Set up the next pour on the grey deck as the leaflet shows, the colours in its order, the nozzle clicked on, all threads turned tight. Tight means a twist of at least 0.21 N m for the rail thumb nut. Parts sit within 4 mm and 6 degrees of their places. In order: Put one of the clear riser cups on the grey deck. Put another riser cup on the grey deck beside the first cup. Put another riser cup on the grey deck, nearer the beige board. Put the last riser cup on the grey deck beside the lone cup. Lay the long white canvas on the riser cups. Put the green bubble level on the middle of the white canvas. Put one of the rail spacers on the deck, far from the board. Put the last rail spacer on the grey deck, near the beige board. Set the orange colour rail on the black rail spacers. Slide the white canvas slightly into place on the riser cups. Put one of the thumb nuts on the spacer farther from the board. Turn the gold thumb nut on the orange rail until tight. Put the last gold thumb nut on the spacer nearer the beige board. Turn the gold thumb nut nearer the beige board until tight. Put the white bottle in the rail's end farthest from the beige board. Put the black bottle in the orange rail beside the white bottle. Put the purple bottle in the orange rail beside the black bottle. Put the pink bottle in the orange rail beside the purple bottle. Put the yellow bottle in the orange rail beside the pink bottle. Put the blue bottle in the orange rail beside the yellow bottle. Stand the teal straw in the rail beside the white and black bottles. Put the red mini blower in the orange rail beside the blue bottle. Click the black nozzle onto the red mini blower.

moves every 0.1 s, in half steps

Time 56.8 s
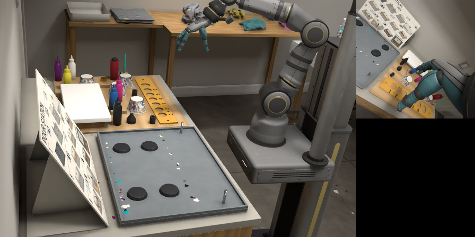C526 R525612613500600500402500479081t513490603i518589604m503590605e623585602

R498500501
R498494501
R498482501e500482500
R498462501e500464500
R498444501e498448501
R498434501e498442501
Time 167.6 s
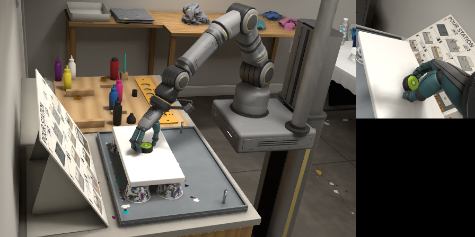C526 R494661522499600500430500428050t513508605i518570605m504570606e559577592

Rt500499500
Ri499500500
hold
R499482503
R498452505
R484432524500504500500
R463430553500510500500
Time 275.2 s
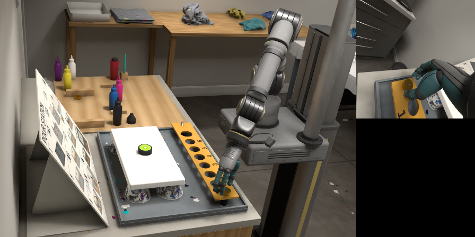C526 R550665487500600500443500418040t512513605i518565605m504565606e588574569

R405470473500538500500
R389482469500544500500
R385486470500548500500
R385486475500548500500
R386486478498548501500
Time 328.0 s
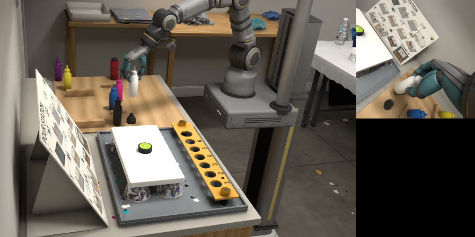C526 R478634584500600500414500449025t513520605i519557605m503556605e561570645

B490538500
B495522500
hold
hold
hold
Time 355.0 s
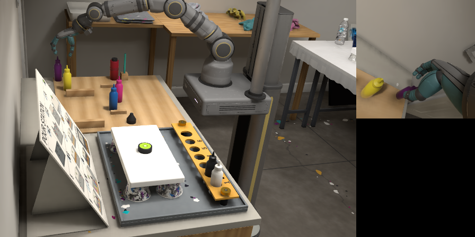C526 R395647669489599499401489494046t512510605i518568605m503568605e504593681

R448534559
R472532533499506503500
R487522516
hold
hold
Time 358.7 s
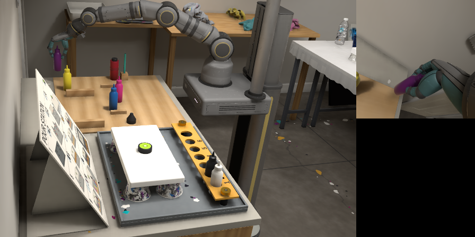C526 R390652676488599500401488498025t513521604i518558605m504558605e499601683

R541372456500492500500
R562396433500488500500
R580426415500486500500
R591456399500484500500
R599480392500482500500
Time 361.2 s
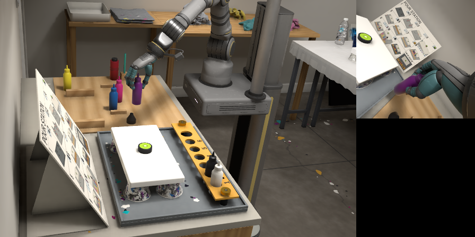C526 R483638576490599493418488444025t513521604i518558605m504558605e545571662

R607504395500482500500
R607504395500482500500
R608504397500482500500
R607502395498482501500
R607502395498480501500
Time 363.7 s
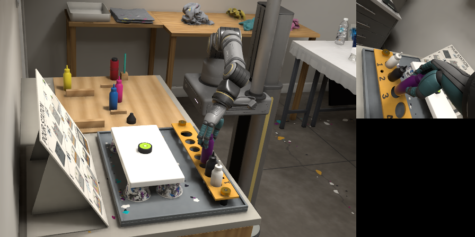C526 R539653521493599490441488420025t512520604i518558605m503557605e556605627

hold
hold
R499502503
R500506504
R498510505
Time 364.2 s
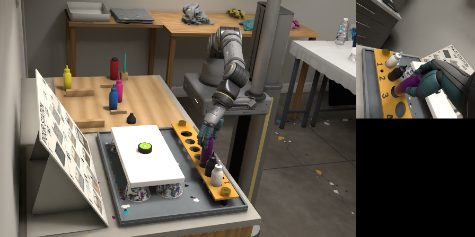C526 R539654521493599490441488420025t512520604i518558605m503557605e556605627

R498514505
R497516503
R499520503
R498526501
R498532501
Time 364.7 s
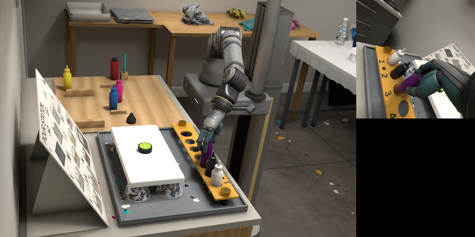C526 R539658521493599490441488420025t512520604i518558605m503557605e556605627

R499538503
R499540503
R499532503
R499522503
hold
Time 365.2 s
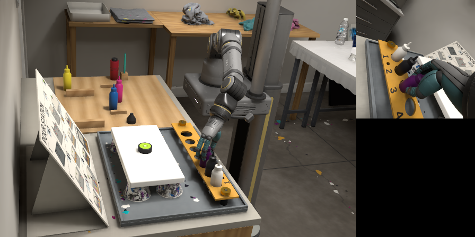C526 R539664521493599490441488420025t512520604i518558605m503557605e557607626

hold
hold
hold
Rt501515496i500489497m500494498
Rt500505499i500496499m500498499
Rt500499500i500501500m500501500
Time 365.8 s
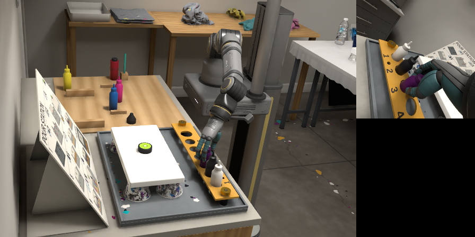C526 R539665521493599490441488420027t512519605i518559605m503558605e557607626

Rt500499500i500502500m500502500
Rt500499500i500502500m500502500
Rt500498500i500502500m500502500
Rt500495500i500505500m500505500
Rt500492500i500508500m500508500
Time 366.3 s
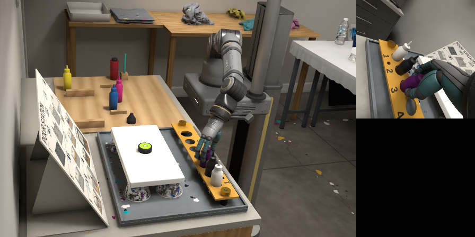C526 R539665521493599490441488420036t512515605i518564605m503563605e557607626

Ri500506500
Rt501497500
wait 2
Rm501500500
hold
R498494501
R497466503
R494436507
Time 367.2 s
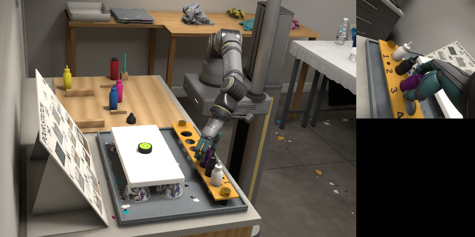C526 R539664521493599490441488420045t513511605i518568605m504568605e557607626

R474412526502498499500
R450410548502496499500
R420432575504494499500
R404458594504492499500
R393480605504490499500
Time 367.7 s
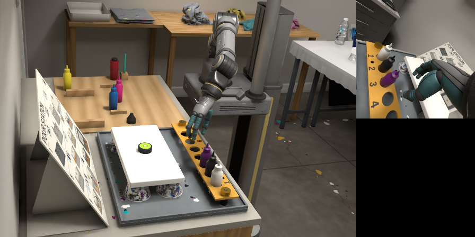C526 R529650530494599491443489419045t513511605i518568605m504568605e552592635

R391492610506490498500
R389494611506492498500
R390496612506492498500
R391496612504492499500
R392496614504492499500
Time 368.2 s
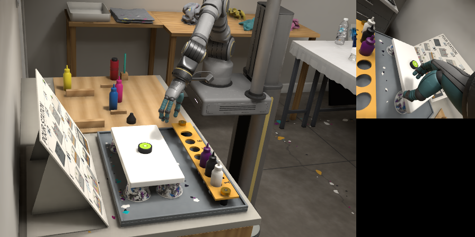C526 R508649551495600493448492415045t513511605i518568605m504568605e542579650

R394496617504492499500
R396496618503492497500
R400496621503492497500
R404494622503492497500
R408494627504494499500
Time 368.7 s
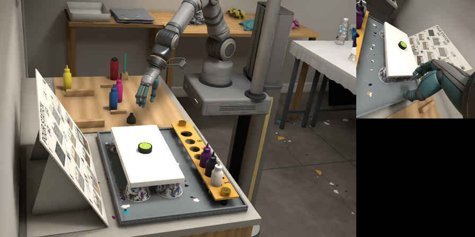C526 R488648574497600495452494412045t513511605i518568605m504568605e533573665

R411494630504494499500
R415496634504494499500
R420496635504492499500
R423496638504492499500
R431496641504492499500
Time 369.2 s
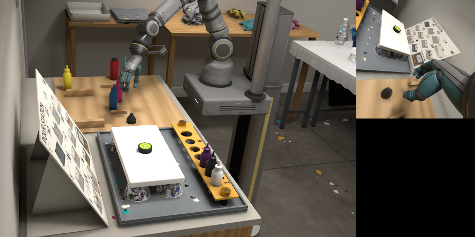C526 R473647599498600497456496410045t513511605i518568605m504568605e529571680

R434496644504492499500
R441496646504492499500
R447498648506492498500
R454502645504492499500e503504561
R466518621504494499500
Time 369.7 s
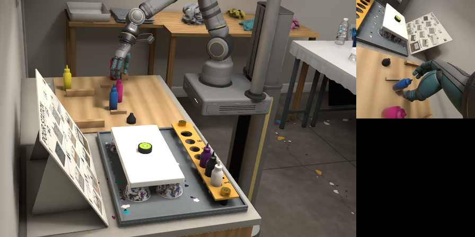C526 R461647627499600499461499408045t513511605i518568605m504568605e530571693

R477532589
R488532552
hold
R497508510
hold
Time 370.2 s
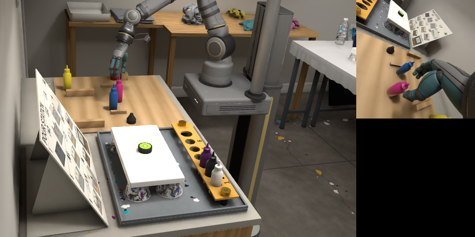C526 R458651638499600500463500407045t513511605i518568605m504568605e528573698

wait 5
R499500498
hold
hold
hold
hold
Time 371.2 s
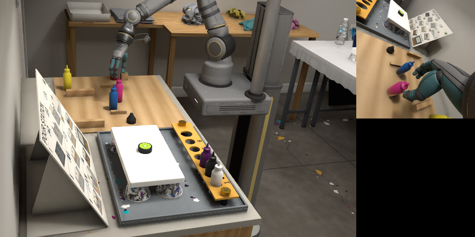C526 R458651638499600500463500407045t513511605i518568605m504568605e528573698

R501518502
R501536502499498498500
R501556502
R501562502
R501562502
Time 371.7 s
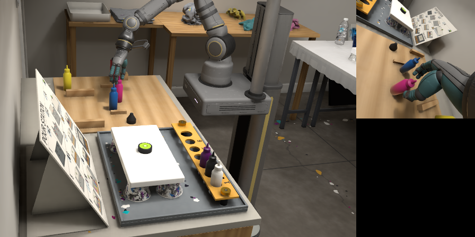C526 R458659638500600500463500407045t513511605i518568605m504568605e524575700

R501554502
R501538502
hold
hold
hold
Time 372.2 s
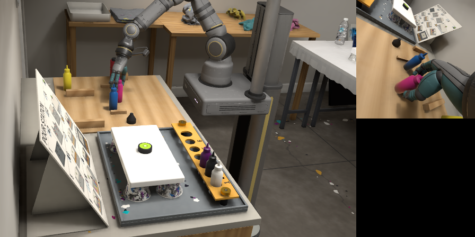C526 R459666639500600500463500407045t513511605i518568605m504568605e521578701

hold
Rt500503500i500497500m500497500
Rt500505500i500495500m500495500
Ri500495500m500495500
Rt500505500i500495500m500495500
Rt500504500i500495500m500495500
Rt500504500i500494500m500495500
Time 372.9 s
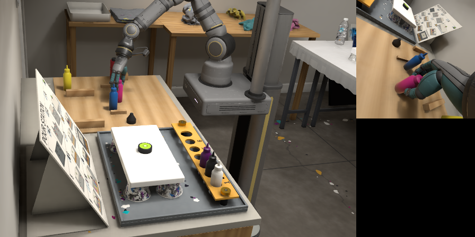C526 R459666639500600500463500407032t513517605i518561605m504561605e521577701

Rt500504500i500494500m500495500
Rt499502500i500499500m500495500
Rt500501500i500498500m500499500
Rt500509498i499493498m500498499
Rt501517496i499488497m500496498
Rt502522493i499486495m500494497
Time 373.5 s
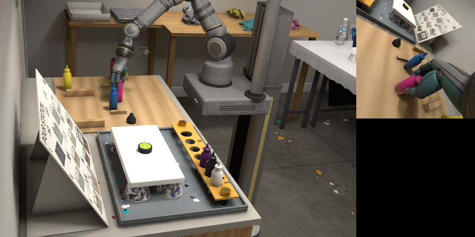C526 R459666639500600500463500407026t513519605i518558605m504557605e521578701

R500494500t502521494
R500468500t502521494i499485496m500493498
R502436495
R512408476500502500500
R528400450502506499500
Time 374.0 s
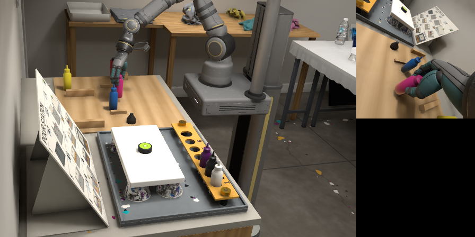C526 R459658638500600500463500407025t513519605i517557606m503556605e525575699

R545420418502508499500
R561450392500510500500
R572478377500510500500
R576492371500512500500
R580498371499512498500
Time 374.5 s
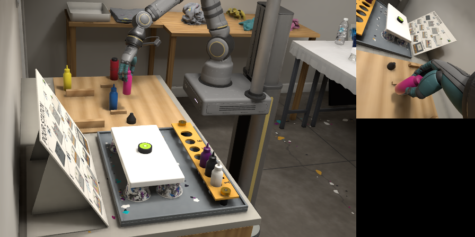C526 R470648618500600501457501410025t513519605i517557606m503556605e533569689

R580500371498512501500
R585500372498512501500
R586500374498510501500
R591498376498510501500
R594500379497510499500
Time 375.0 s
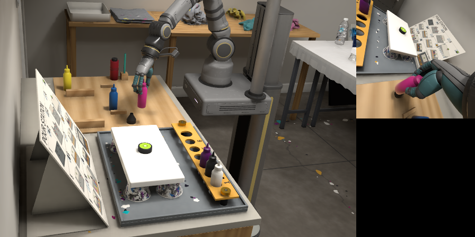C526 R486649594500600501451501413025t513519605i517557606m503556605e536569677

R597500380498512501500
R599500381500512500500
R600500383500512500500
R601500385498514501500
R602500387498514501500
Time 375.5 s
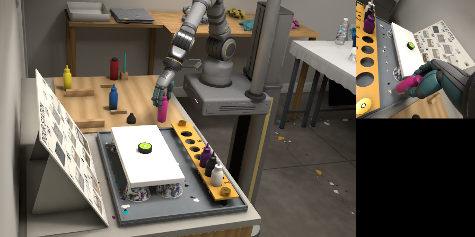C526 R505649571500600501444501417025t513519605i517557606m503556605e540572663

R602500387498514501500
R601500385498514501500
R598500384498514501500
R595500381498516501500
R589502383498516501500
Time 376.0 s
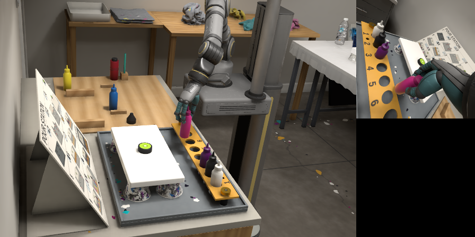C526 R525649548500600501436501423025t513519605i517557606m503556605e545582645

R574512398498516501500
R556522420497512499500
R532522451
hold
R503504492
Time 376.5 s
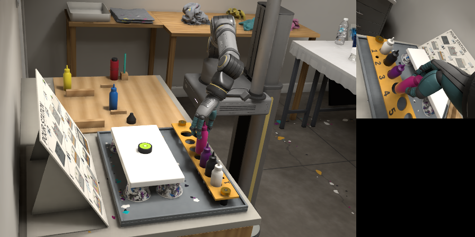C526 R535653533500600500431501428025t513519605i517557606m503556605e551597632

Rt501521494
R498498501500500500500
R498498501
hold
hold
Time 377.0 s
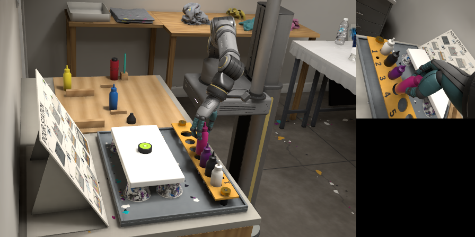C526 R536653532500600500430500428025t512519604i517557606m503556605e551597631

hold
R498502501496500501500
R496504501494500500500
R497508503
R497512503496500500500
R499516503
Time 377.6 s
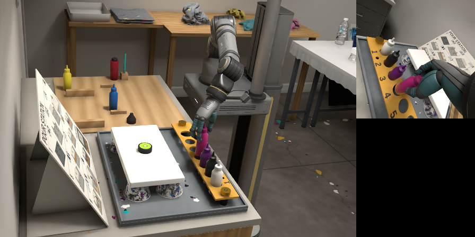C526 R535654532500600498430498428025t512519604i517557606m503557605e551596632

R499520503
R499526503
R499532503
R498538501
R498538501
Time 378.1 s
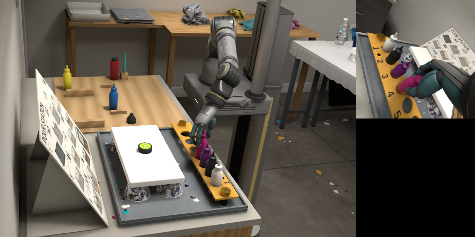C526 R535659532500600497430498428025t512519604i517557606m503557605e551597631

R499532503
R499522503
hold
hold
hold
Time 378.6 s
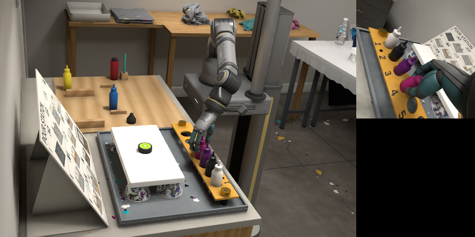C526 R535664532500600497430498428025t512519604i517557606m503557605e551598631

hold
Rt501511498i500492498m500497499
Rt500499500i500499500m500499500
Ri500501500m500501500
Rt500499500i500502500m500502500
Rt500499500i500502500m500503500
Rt500498500i500503500m500503500
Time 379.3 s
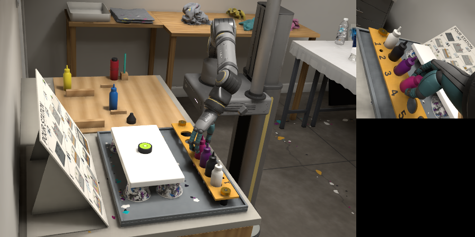C526 R535664532500600497430498428030t512517605i517560606m503559605e551598631

Rt500493500i500508500m500508500
Ri500508500m500508500
hold
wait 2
Rt501500500
hold
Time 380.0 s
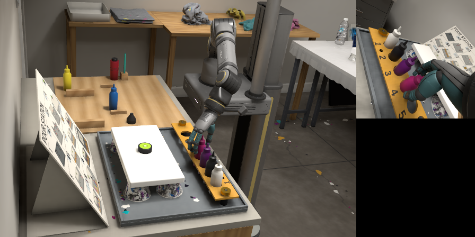C526 R535664532500600497430498428045t513510605i517568606m503568606e551598631

hold
R499482503
R497452503
R484424515500502500500
R461410537500506500500
R434420562500510500500
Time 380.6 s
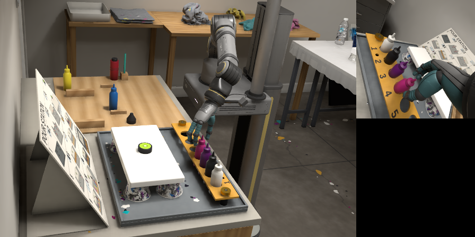C526 R534655534500600497430498429045t513510605i517568606m503568606e550594633

R411446585500512500500
R396472597502514499500e463432570
R388488604502516499500
R387496605502516499500
R387496607502516499500
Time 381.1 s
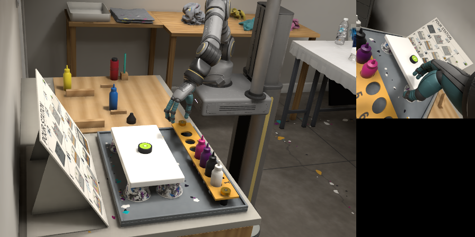C526 R515649551500600497424498435045t513510605i517568606m503568606e544581646

R387498607502516499500
R387496607502518499500
R387496605502518499500
R387496605502518499500
R387496605502516499500
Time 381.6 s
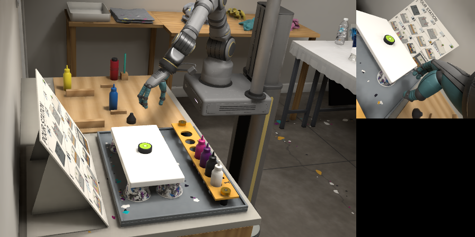C526 R493648571500600498417499445045t513510605i517568606m503568606e541574658

R387498607502516499500
R387496607500516500500
R386498608500516500500
R387496605500516500500
R387496605502516499500
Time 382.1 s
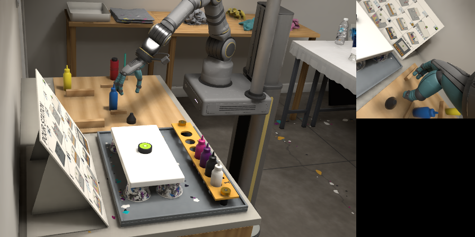C526 R471648591500600498411499454045t513510605i517568606m503568606e537572665

R387496607502516499500
R387496607503516501500
R387498607501516502500
R387498605500516500500
R387498605500518500500
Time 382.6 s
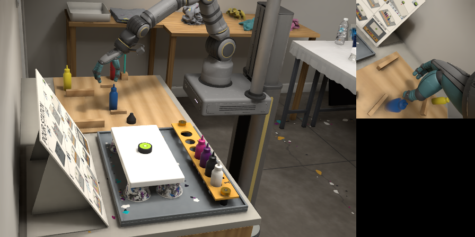C526 R450647611500600499407499463045t513510605i517568606m503568606e530573670

R387496607500518500500
R387496607500516500500
R387496607500516500500
R387498607500516500500
R387498605501516502500
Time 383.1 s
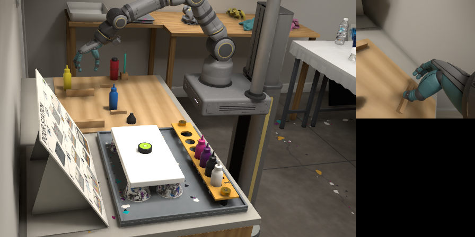C526 R428647631501600499403500474045t513510605i517568606m503568606e520578675

R387498607501516502500
R389500606501516502500
R402510595500516500500
R422528574500512500500
R448534548
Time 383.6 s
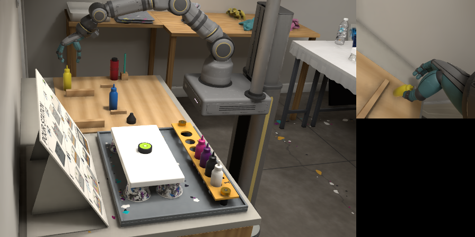C526 R407648650501600499401501484045t513510605i517568606m503568606e507589679

R474526526501504502500
R489514511
R498504505
hold
hold
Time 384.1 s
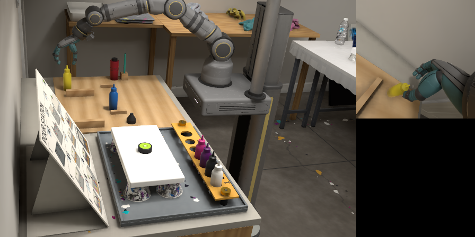C526 R404651654500600500401500486045t513510605i517568606m503568606e505593680

hold
R503514501
R506530504
R506548504
R503560503
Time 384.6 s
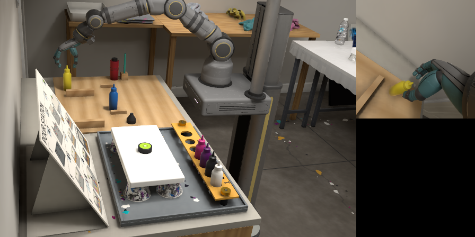C526 R405656654500600500401500486045t513510605i517568606m503568606e505593680

R501564502
R500560500
R500540500
R501522502
hold
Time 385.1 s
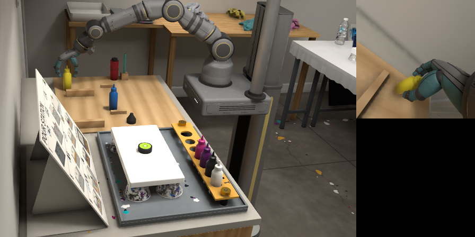C526 R405665654500600500401500486045t513510605i517568606m503568606e503595679

R501502502
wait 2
Rt500505500i500495500m500495500
hold
Rt500505500i500495500m500495500
Rt500505500i500493500m500494500
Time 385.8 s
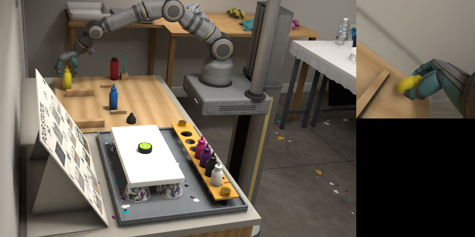C526 R405665654500600500401500486036t513515605i517564606m503563606e503595679

Rt500504500i500492500m500494500
Rt500505500i500492500m500494500
Rt499500500i500497500m500494500
Ri500498499m500494500
Rt500506499i500493498m500499499
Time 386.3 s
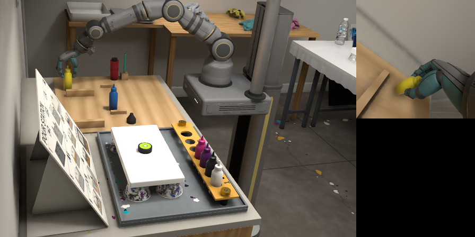C526 R405665654500600500401500486028t513516605i517557606m503555606e503595679

Rt501515497i500489497m501498498
Rt502519496i500488497m501497498
hold
R503482497i499488497
R510454492500498500500t502517496
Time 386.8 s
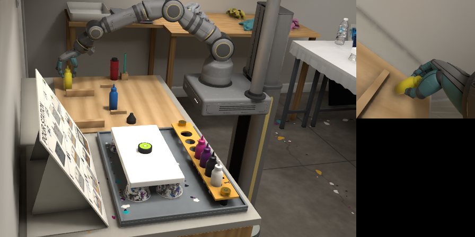C526 R405665654500600500401500486026t512518605i518556606m504555605e503595679

R528430472500492500500
R555424444500486500500
R578428420500480500500t502518495i499487496m500495498
R595438404502478499500t503520495i499485495m500494498
R600442400502478499500t503522494i499484495
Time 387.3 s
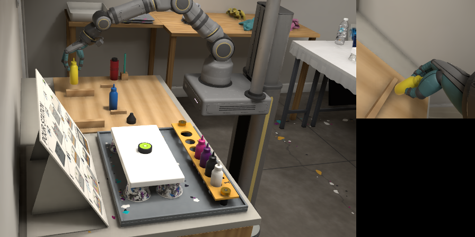C526 R415652643499600500403499477025t513518605i518556606m504555605e511585678

R601444398499478498500
R601444396499476498500
R601444396499476498500
R600446398500476500500
R597450403500478500500
